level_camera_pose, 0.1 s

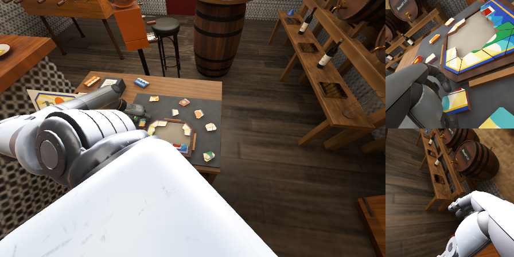R 532 168 107, 0 100 0, 73 0 68, 96, tips 17 -13 122, 29 106 123, 6 107 125, -18 107 121. L -289 672 478, 2 100 1, -97 3 -24, 24, tips 17 -19 108, 26 -74 109, 6 -44 75, -13 -40 66. Base. Head 47 57. Camera 1514, 0 84 54, 100 0 0
R633542277500600500573500568096t500500500i500500500m500500500r500500500 L428668369502600501403503476024t500500500i500500500m500500500r500500500 B500500500 E500500

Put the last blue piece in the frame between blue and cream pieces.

L428669369502600501403502476015t500494499i499506499
